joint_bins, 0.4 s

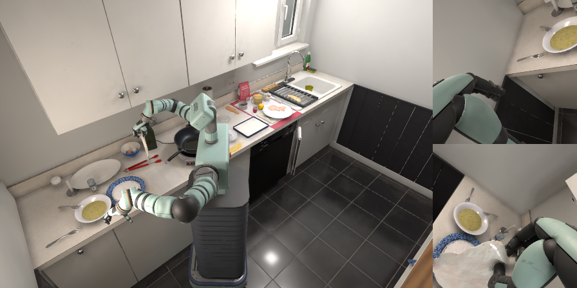R joints 74 59 -35 122 115 -118 93, 415 -137 422, 0 0 -100, 94 33 0, 0, tips 14 26 91, 17 38 89, 6 38 53. L joints -10 123 8 124 100 -47 61, 398 363 331, 0 0 -100, -100 0 0, 81, tips 13 10 103, 18 -89 104, 3 -89 105. Torso joints 431. Base. Camera -96 1052 1322, 5 -78 -62, -100 -4 -3

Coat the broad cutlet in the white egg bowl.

128 128 128 128 128 128 128 0 128 128 128 128 128 128 128 128 128 128 128 128 129 128 128 129 255 128 128 128 128 128 128 128 128 128 128 188 180 128
